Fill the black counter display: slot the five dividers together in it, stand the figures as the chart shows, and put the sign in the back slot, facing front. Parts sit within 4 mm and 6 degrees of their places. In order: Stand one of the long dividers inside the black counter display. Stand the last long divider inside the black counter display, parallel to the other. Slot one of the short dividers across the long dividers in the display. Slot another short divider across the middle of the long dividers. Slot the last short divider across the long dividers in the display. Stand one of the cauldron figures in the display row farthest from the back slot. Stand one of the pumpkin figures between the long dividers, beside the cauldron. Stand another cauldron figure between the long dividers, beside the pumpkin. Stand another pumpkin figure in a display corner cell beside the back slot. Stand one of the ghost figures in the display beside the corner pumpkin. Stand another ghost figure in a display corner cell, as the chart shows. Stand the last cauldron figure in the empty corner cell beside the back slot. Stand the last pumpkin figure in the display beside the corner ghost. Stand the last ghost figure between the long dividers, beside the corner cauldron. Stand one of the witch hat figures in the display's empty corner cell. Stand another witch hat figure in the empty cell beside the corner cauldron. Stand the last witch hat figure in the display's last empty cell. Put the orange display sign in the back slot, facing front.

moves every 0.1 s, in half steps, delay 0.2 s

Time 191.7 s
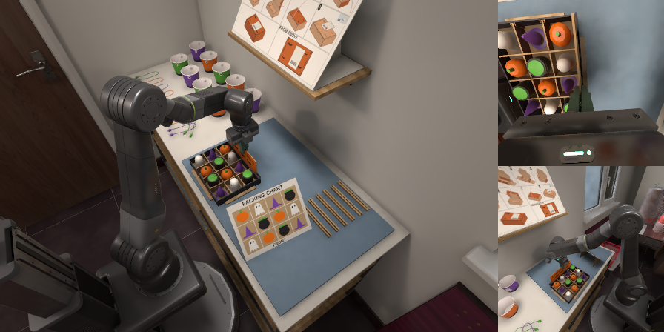C551 R488696427500600500584500554002e436589367

hold
hold
R499500497502500501522
hold
hold
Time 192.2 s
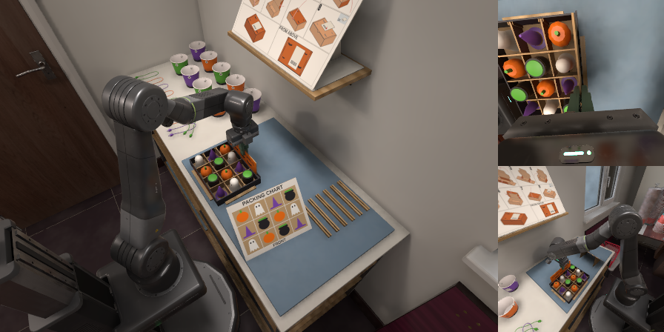C551 R488697427500600500584500554002e437589368

hold
hold
hold
R498488499
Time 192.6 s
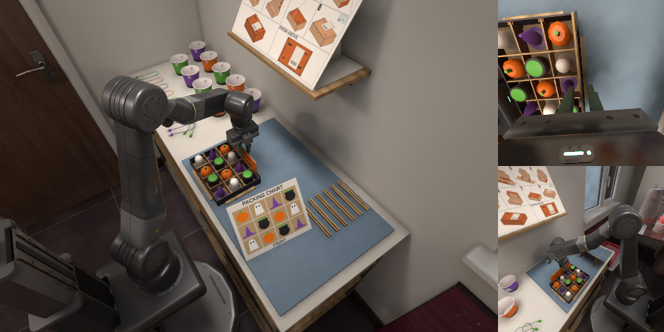C551 R488698427500600500584500554024e437589368

R498468499
R498450496
R493438492
R479436476500500500540
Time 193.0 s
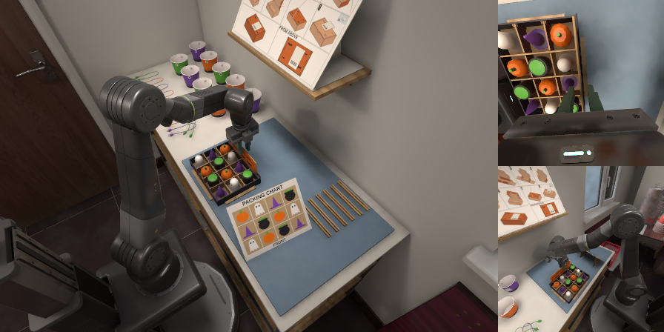C551 R488693427500600500584500554024e436589367

R458442452500500500540
R442448433500500500540
R435452425500500500540
R435458425500500500540
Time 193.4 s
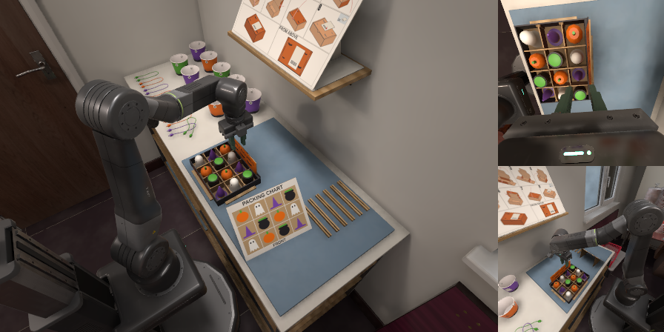C551 R482681420500600500584500554042e430584357

R436462430500500500540
R450468443500500500540
R467478462497500501540
R482490480497500501521
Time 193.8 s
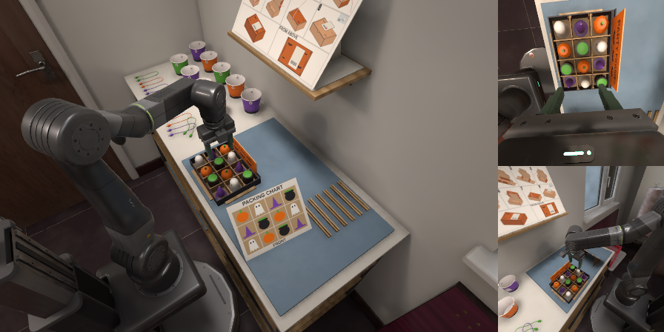C551 R468672405501600501584499554078e419579337

R492496493
R499498497
hold
hold
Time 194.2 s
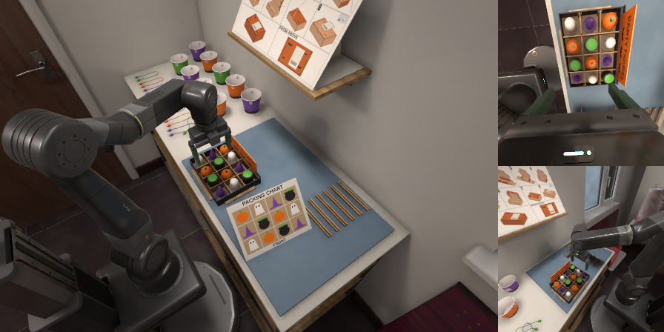C551 R464670401501600500584500554110e416579330

hold
hold
hold
hold
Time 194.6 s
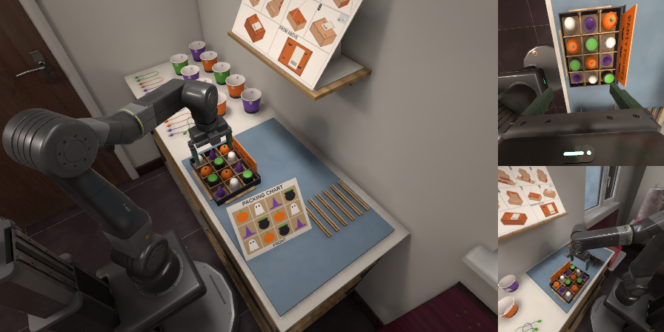C551 R465670401500600500584500554110e416579330

R500500500
hold
R500500500
hold
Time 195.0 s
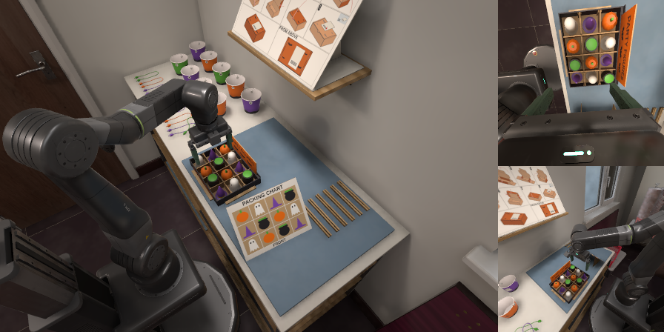C551 R465670402500600500584500554110e416579330

hold
hold
hold
hold
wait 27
done
